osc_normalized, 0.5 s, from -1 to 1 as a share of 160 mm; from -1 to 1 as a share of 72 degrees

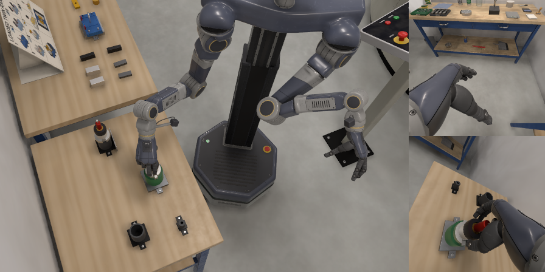R 438 -381 974, 0 -1 -100, 98 17 0, 54, tips 15 12 125, 24 81 126, 6 81 126, -10 40 66, -21 39 59. L 425 287 1153, 40 -38 -83, -56 -82 11, 96, tips 15 12 123, 21 -106 124, 4 -106 125, -13 -107 122, -28 -104 102. Base. Camera 1043 -180 2366, -48 -1 -88, -13 99 6

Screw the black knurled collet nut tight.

[-0.001, -0.003, 0.000, 0.000, 0.002, 0.737, -0.07, 0.001, 0.020, 0.000, 0.001, -0.020, 0.000, 0.000, -0.015, 0.000, 0.000, 0.000, 0.000, 0.000, 0.000, 0.000, -0.001, -0.003, 0.001, 0.000, 0.000, 0.000, -1.00, 0.000, 0.000, 0.000, 0.000, 0.000, 0.000, 0.000, 0.000, 0.000, 0.000, 0.000, 0.000, 0.000, 0.000, 0.000, 0.000, 0.000, 0.000]
